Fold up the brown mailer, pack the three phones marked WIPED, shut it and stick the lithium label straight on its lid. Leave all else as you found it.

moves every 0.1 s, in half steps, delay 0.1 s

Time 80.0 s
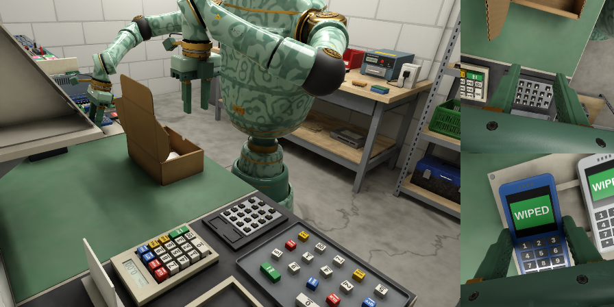C528 R384614513475595481439500579058e415543591 L484570433500600500576500565040e549537411

R601462507500498500500
R604474503
R605480489501498498500
R599486470e490496454
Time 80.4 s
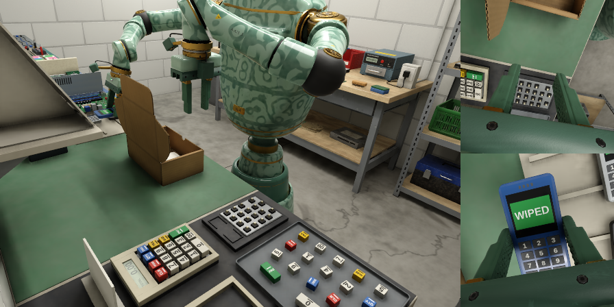C528 R404605514475595480438500578057e415539596 L484570433500600500576500565040e549537411

R592490446503496499500
R581494428
R575496420500498500500
R572498419498498499500
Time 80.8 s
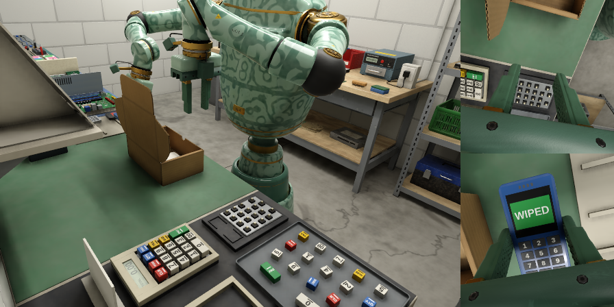C528 R421603505476595481437499577057e413539581 L484569433500600500576500565040e549537411

R569498420
R569496420500498500500
R572496419
R572496419
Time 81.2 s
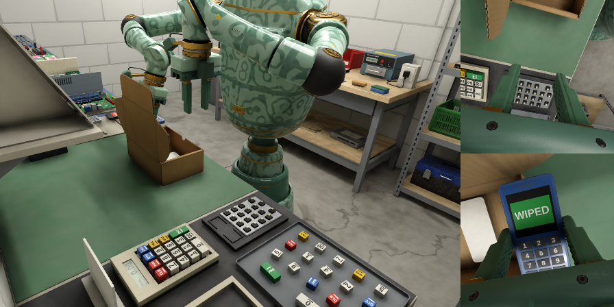C528 R436603488477595481436500577057e415541558 L484569433500600500576500565040e549537411

R569496420497498501500
R565496425
R541498453
R516498484
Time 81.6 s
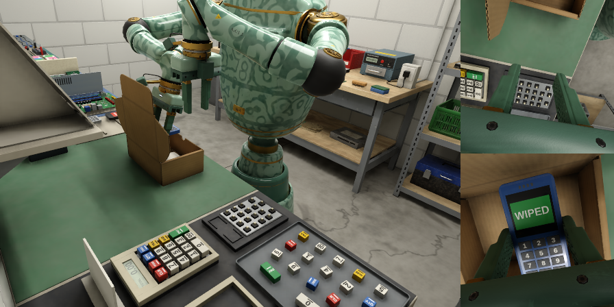C528 R453602468476595481435499576057e424541537 L484570433500600500576500565040e549537411

hold
hold
hold
hold
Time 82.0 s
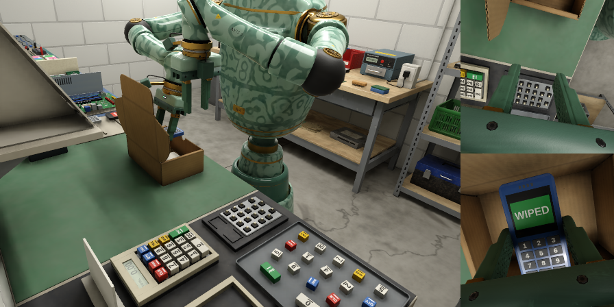C528 R455602466476595480435500576057e425541535 L484569433500600500576500565040e549537411

R498532499
R496568499
R496584499
R497576497
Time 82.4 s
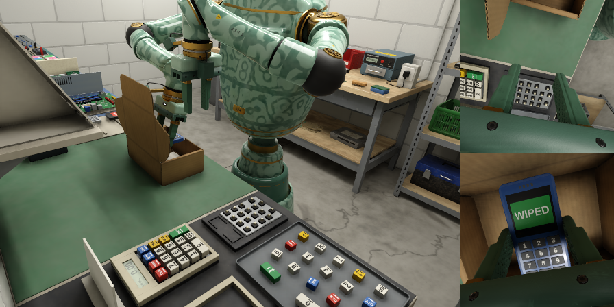C528 R455610466476595480435500576057e426546535 L484570433500600500576500565040e549537411

R498554499
R502528501
R502510501
R502504501500500500517
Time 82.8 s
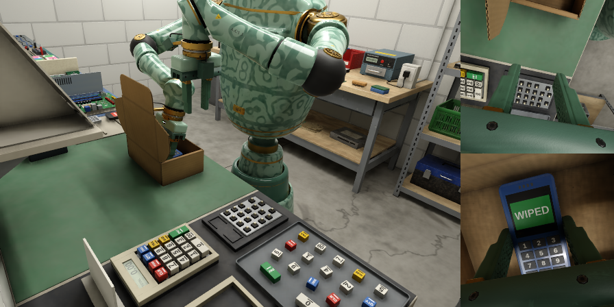C528 R454622465476595480435500576057e429553536 L484569433500600500576500565040e549537411

hold
hold
hold
hold
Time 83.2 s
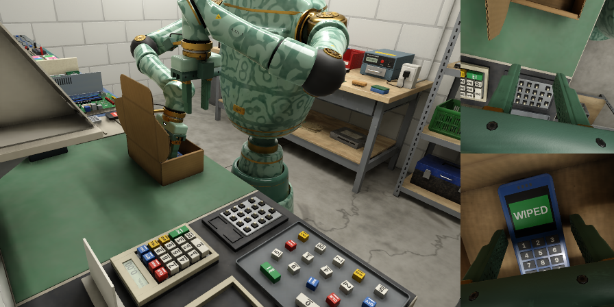C528 R454623465476595480435500576074e429554536 L484570433500600500576500565040e549537411

hold
hold
hold
R499498502
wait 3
R501454503
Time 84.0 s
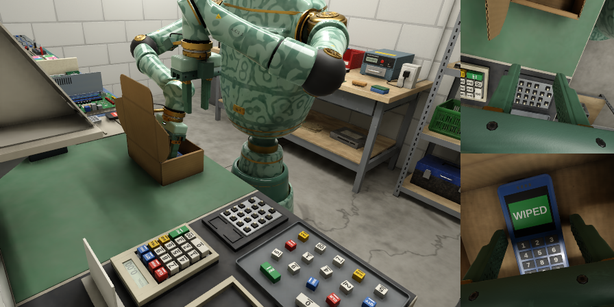C528 R454622465476595480435500576074e429554536 L484570433500600500576500565040e549537411

R498410506
R484402522
R466420544
R449454565
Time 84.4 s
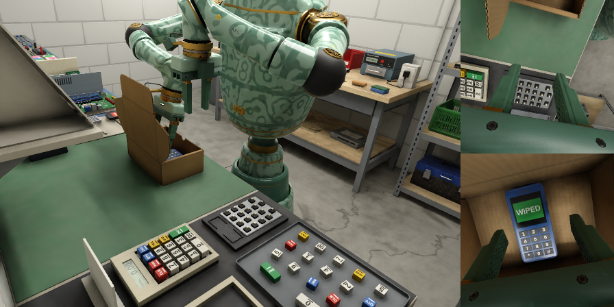C528 R452606468476595480435500576074e425545537 L484570433500600501576500565040e549537411

R435482580501500498496
R430498584
R429502586
R430502584502500501500
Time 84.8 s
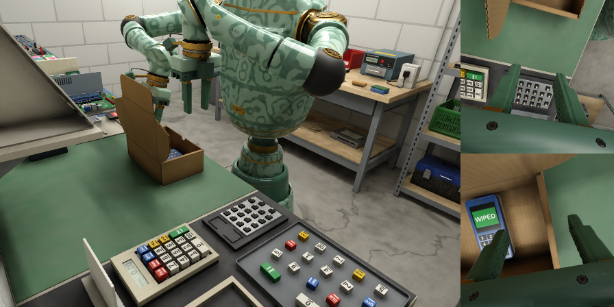C528 R438602485477595479435501576070e416541556 L484570433500600501576500565040e549537411

R430502584502498501500
R430502584
R430502582
R426504576500500500500
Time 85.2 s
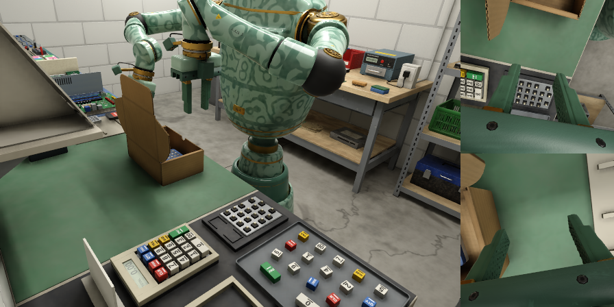C528 R422603503477595479434500575070e413540580 L484570433500600500576500565040e549537411

R419506570
R411510559
R405512544
R399514538500498500500
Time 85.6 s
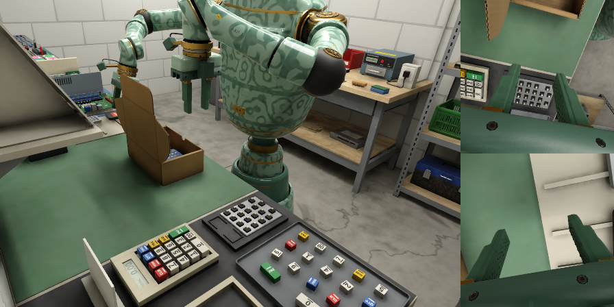C528 R404605517477595479434500575070e416538598 L484569433500600500576500565040e549537411

R398514533
R398514533
R400514534
R399514531
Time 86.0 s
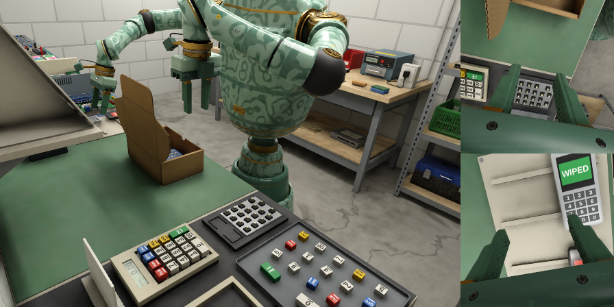C528 R382608525478595479433501574070e417539603 L484569433500600500576500565040e549537411

R406514529e494502481
R441508518
R479500506
hold
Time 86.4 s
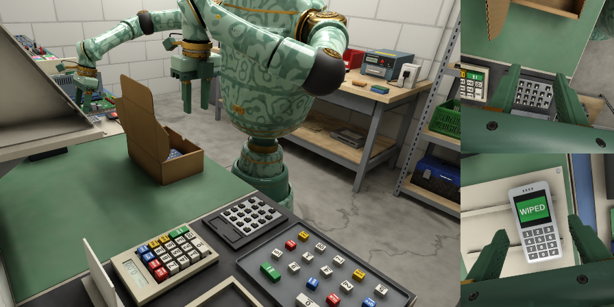C528 R366610530478595479433501574070e416539600 L484570433500600500576500565040e549537411

R503498499501500503500
hold
hold
R505526497500498500500
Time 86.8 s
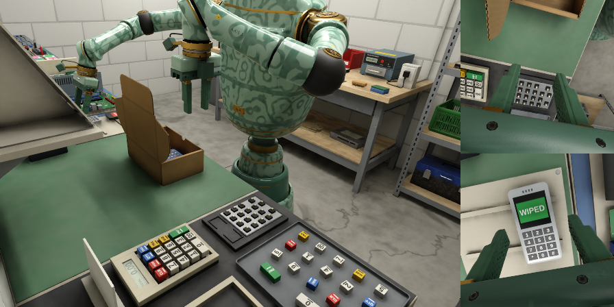C528 R366610530477595480433500574070e416539600 L484570433500600500576500565040e549537411

R508552494
R506556496500498500500
R502542501
R502526501
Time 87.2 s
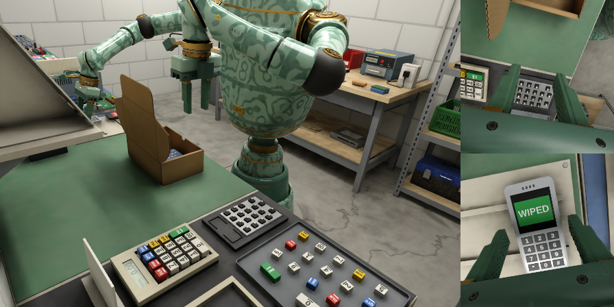C528 R367620529478595479432500573070e416543598 L484570433500600500576500565040e549537411

R502514501
hold
hold
R500498500500500500480
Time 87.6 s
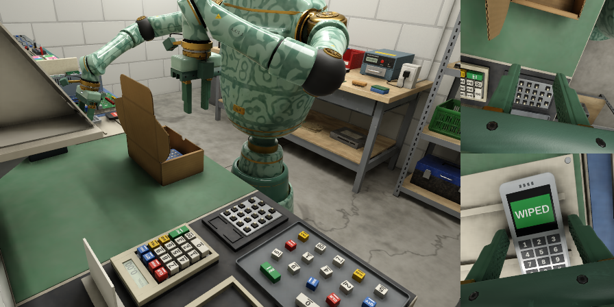C528 R367623529478595479432500573070e417545597 L484569433500600500576500565040e549537411

hold
hold
hold
R502492501
R506456500500500500490
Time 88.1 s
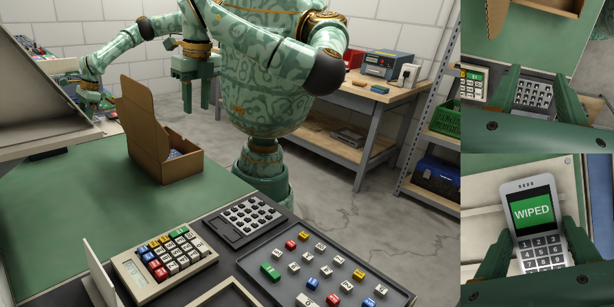C528 R367623529478595479432500573058e417545597 L484570433500600500576500565040e549537411

R514422496
R544424487
R575446477
R592468472
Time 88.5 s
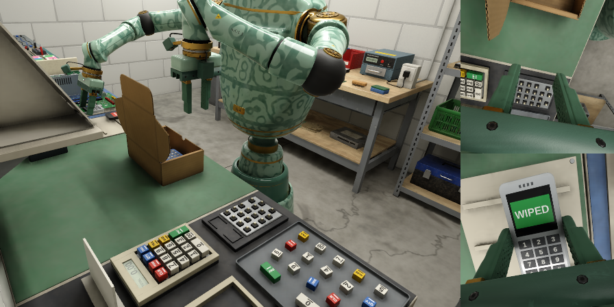C528 R373610527477595479432500573057e417540601 L484569433500600500576500565040e549537411

R599482470498502499500
R601486471e497492495
R603486469501502498500
R602486467
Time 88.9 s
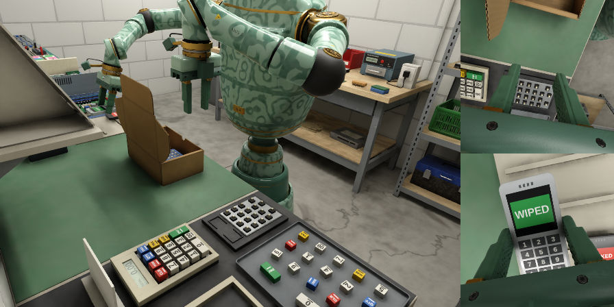C528 R394605521476595479433500574057e417538603 L484570433500600500576500565040e549537411

R599488464
R590490452
R585492442500502500500
R577494433
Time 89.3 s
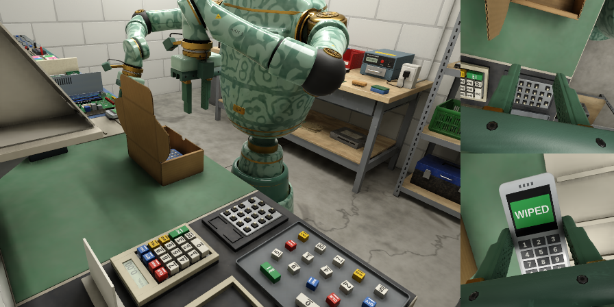C528 R414603511477595480434500575057e415539595 L484569433500600500576500565040e549537411

R572496425
R568498424
R568498424e505500396
R569496422498502499500
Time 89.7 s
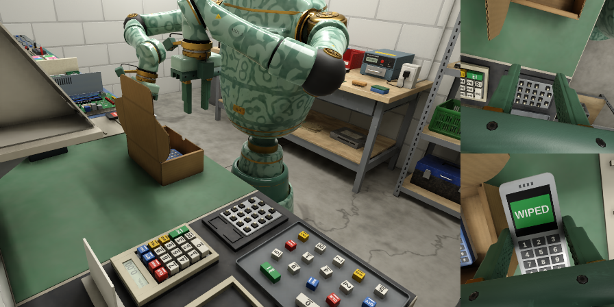C528 R430603495477595480434500575057e413541574 L484570433500600500576500565040e549537411

R567496421
R566496423
R566496423
R568496424
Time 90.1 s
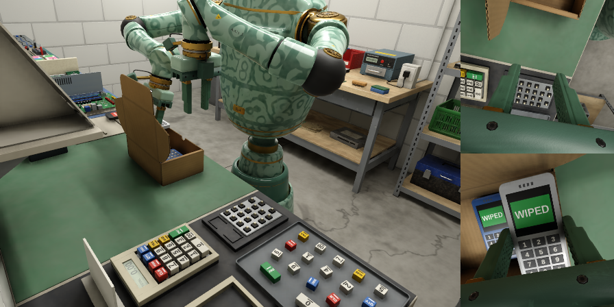C528 R444603478477595480435500576057e417541552 L484570433500600500576500565040e549537411

R564496429
R541496455
hold
hold
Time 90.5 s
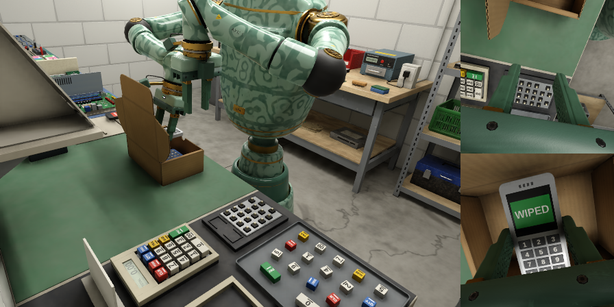C528 R455602465477595480435500576057e425541535 L484570433500600500576500565040e549537411

hold
hold
hold
R500528500
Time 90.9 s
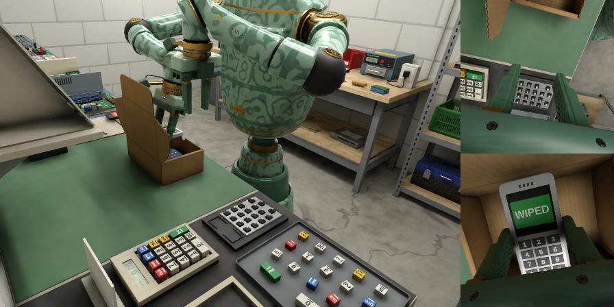C528 R455602466477595480435501576057e425541535 L484570433500600500576500565040e549537411

R500558500
R500570500499500502500
R500562500
R502546501
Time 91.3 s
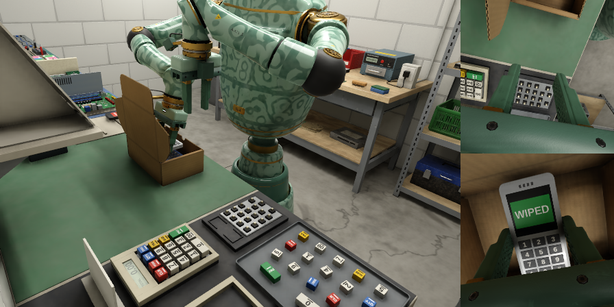C528 R454612465477595480435500576057e427547535 L484570433500600500576500565040e549537411

R501526503
R500510500
R500502500500500500517
hold
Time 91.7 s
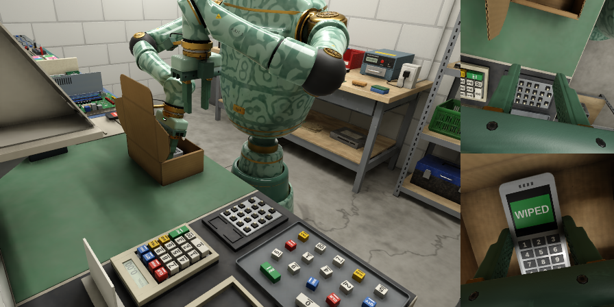C528 R454619465477595479435500576057e428552536 L484569433500600500576500565040e549537411

hold
hold
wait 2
R501456503
R500414506
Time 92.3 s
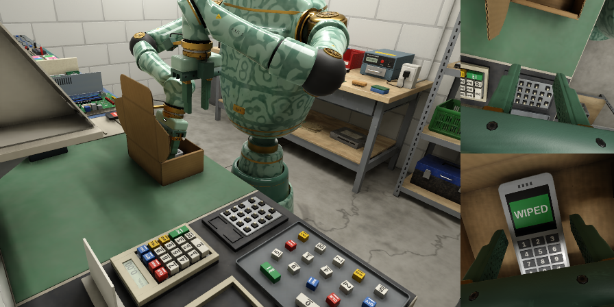C528 R454620465476595480435500576074e428552536 L484570433500600500576500565040e549537411

R487404521499500497500
R473414537496500494460
R459438554489500488460
R450458566483500482460 L494500500
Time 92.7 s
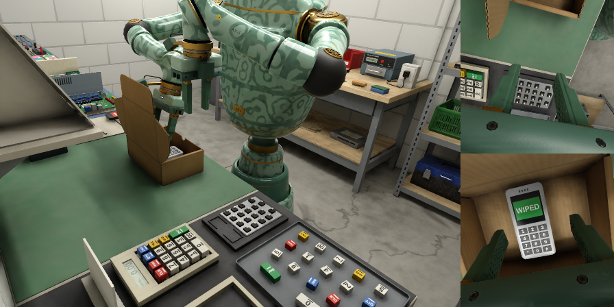C528 R452601470478595478435503576073e422541541 L484570433500600501576500565040e549537411

R444468574480500478460 L464504494
R438470572478500478467 L432510490
R434474564479500476500 L415512488
R428474556478500478500 L415512497
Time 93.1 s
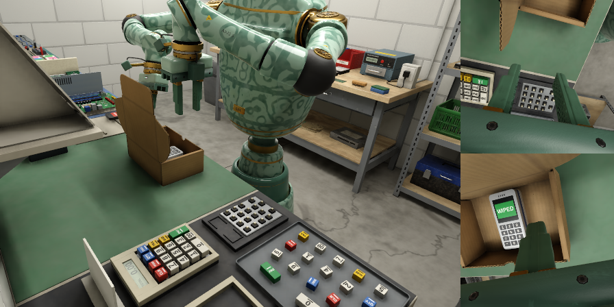C528 R442594482490593466436520574000e413541570 L479570432500600501576499565040e543538413

R420474543480500478500 L423508523e425512540
R415476528480500478500 L432502547e428510543
R411482500484500484500 L435500561e435500543
R416490474490500492500 L443500563e442494542
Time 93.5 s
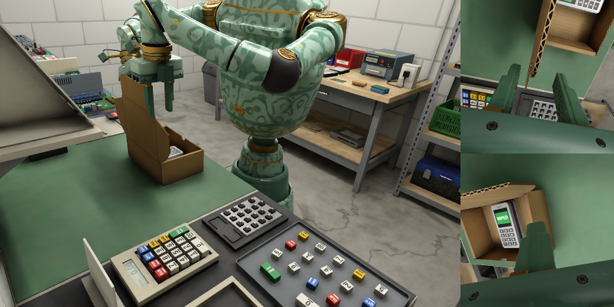C528 R423588494507586450442545568000e415540594 L460573436501600501576499565040e527540421

R449496475 L468500540
hold
hold
hold
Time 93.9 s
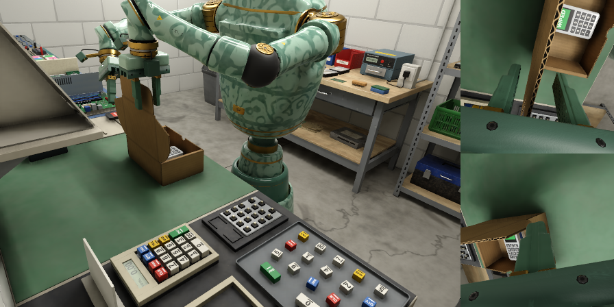C528 R411587490511583446444550566000e415541592 L452573444501600500576500565040e519539427

R500500500
hold
L500498500
hold
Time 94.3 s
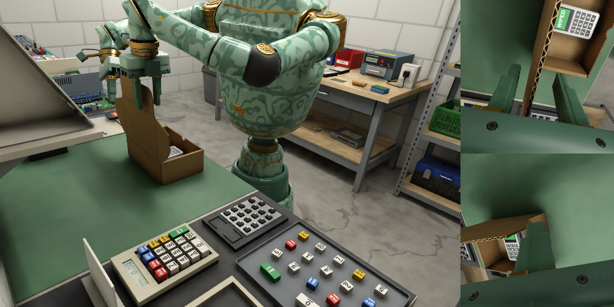C528 R411587490510583446444550566000e415541592 L452573444500600500576500565040e519539427

L499498502
hold
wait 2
L500500500500502500500
L497500501500502500460
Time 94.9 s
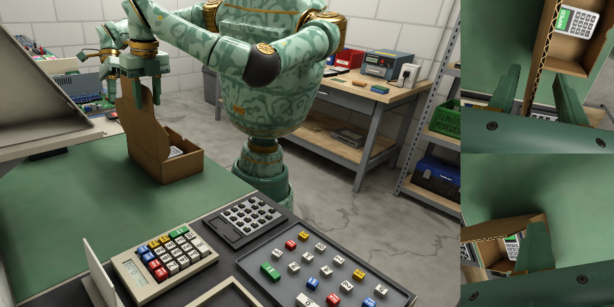C528 R411587490510583446444550566000e415541592 L452573444500600500576500565040e519539427

hold
hold
hold
L502500501497500503500
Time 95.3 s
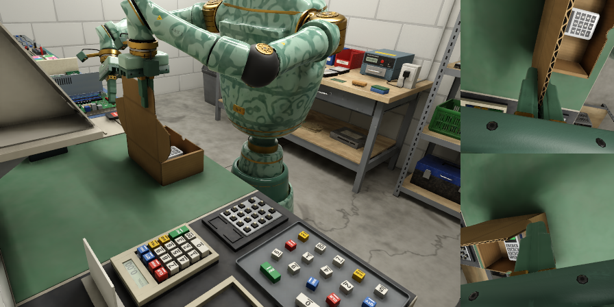C528 R411587490510583446444550566000e415541592 L452573444500600500576500565002e518539427

L504500501480500523500
L506502502463500542500
L508504503455500552500e543564485
L507506504454500554500e542572495
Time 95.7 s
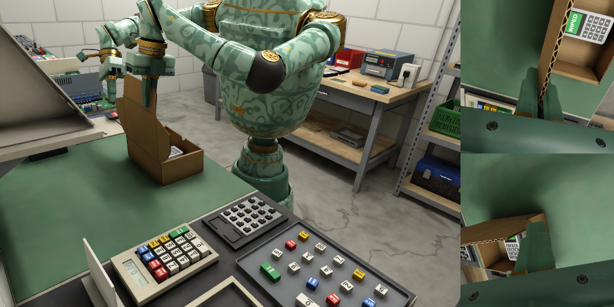C528 R411587490510583446444550566000e415541592 L452573445484598486575521563002e523543425

L503506503454500554500e542572501
L504508501457500553500
L504510501454500554500
L504510501457500553500
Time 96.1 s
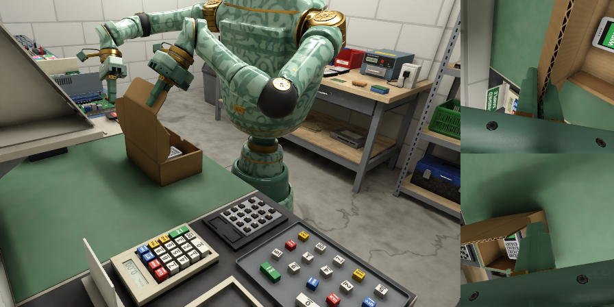C528 R411587490510583446444550566000e415541592 L453573446453578459560562550003e532558424

L504512501457498553500e534532499
L502512501457498551500e525518496
L501514498457500551500e515514501
L499514496461500548500e508516507
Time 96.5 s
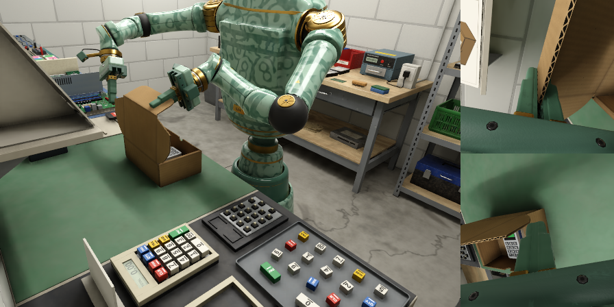C528 R411587490510583446444550566000e415541592 L454575447427529438522596519003e539566425

L501512496478498527500e502510507
L501510498494498506525e501504504
Le502502501
hold
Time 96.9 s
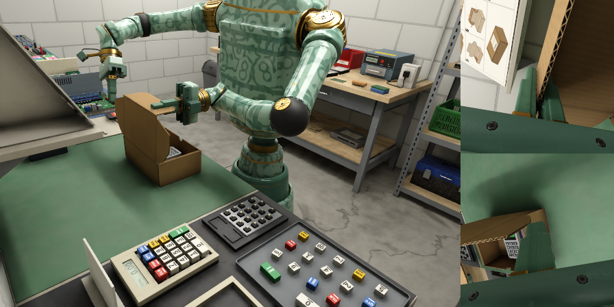C528 R411587490510583446444550566000e415541592 L454576447423499436499600499020e540567426

hold
L501500498505500497517
L501494496520500479500
L504488493534500461500
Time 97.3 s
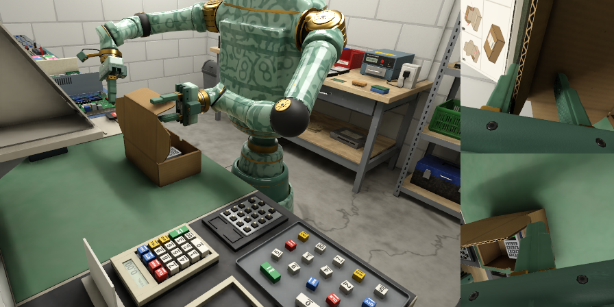C528 R411587490510583446444550566000e415541592 L454577446424501435501600501045e540568426

L513488485543500449500e503480484
L520490477546500446500e503472480
L532492462546502446500e513464473
L542492451548504446523
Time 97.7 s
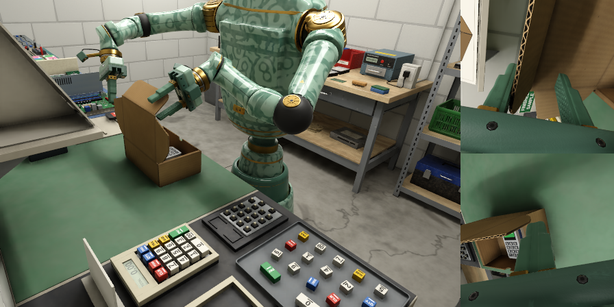C528 R411587490510583446444550566000e415541592 L456575444430539440529592525045e541564423

L542502444551516454500
L535510440559528463500
L528516436565534471500
L519520437564534473500e535490491
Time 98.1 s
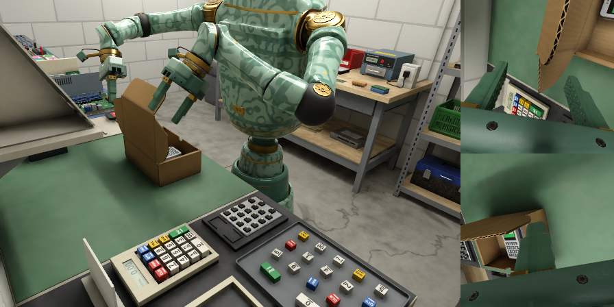C528 R411587490510583446444550566000e415541592 L464575431450582473565556552068e552554414

L505524442561534474500e489494501
L491530451560534474500e449490508
L484548465549528479500
L484568480537520483500
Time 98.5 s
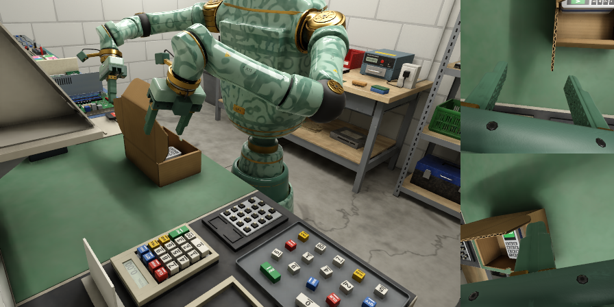C528 R411587490510584446444550566000e415541592 L466580418468591526585516550068e551552414

L492554493522512491500
L498524499
hold
hold
